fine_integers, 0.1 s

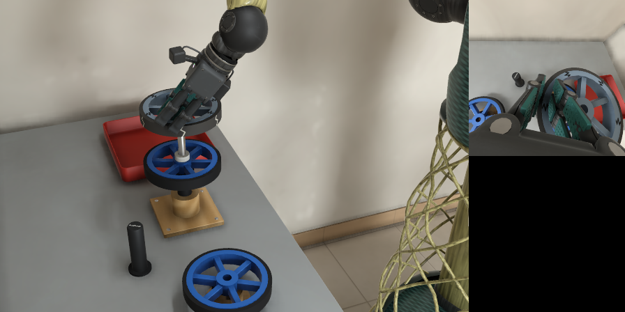R 678 -429 299, 41 -44 -80, -73 -68 0, 18. Camera 1294 385 868, -58 -60 -55, -72 70 0
67819,-42886,29921,25272,-10954,8502,1761

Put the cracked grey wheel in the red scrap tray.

67839,-42939,30880,25232,-10913,8476,824
